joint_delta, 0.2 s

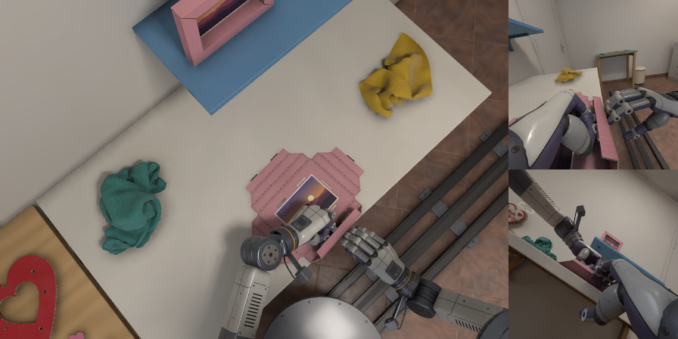R joints -46 30 -16 99 30 54 -14, 284 -245 767, 87 15 -47, 47 8 88, 60, tips 15 10 125, 21 86 125, 4 83 125, -12 85 122, -28 87 110. L joints 28 -1 -62 74 79 -50 -31, 339 -241 793, -45 -40 -80, -26 91 -32, 0, tips 21 -44 80, 17 -47 124, 6 -44 74, -10 -40 66, -23 -39 60. Torso joints 721. Base. Camera 390 -26 1816, 18 -16 -97, -67 -75 0

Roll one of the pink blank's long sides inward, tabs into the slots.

R504503502504502494502507t500500500i500500501m499513501r500504500l500499500 L495493494472497502486500t500500500i498491502m500500500r500500500l500500501 T499 B500500500
